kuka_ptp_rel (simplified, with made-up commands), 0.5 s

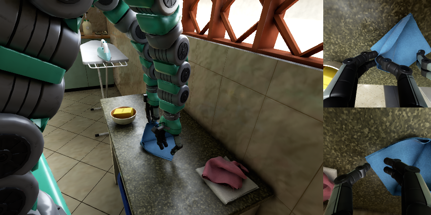R joints -9 10 1 29 -2 10 -82, 526 -140 37, 0 1 -100, -3 100 1, 30, tips 0 -24 146, 12 23 147, -12 23 147. L joints -18 12 -4 24 8 16 89, 570 10 74, 0 0 -100, -31 -95 0, 0, tips 0 6 143, 12 -6 145, -12 -7 145. Camera 130 -509 511, 60 64 -48, 74 -67 4

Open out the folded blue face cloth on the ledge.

R: PTP_REL {A1 -0.77, A2 0.60, A3 0.68, A4 0.06, A5 -3.96, A6 -0.61, A7 -12.16}
R: GRIP(30.3)
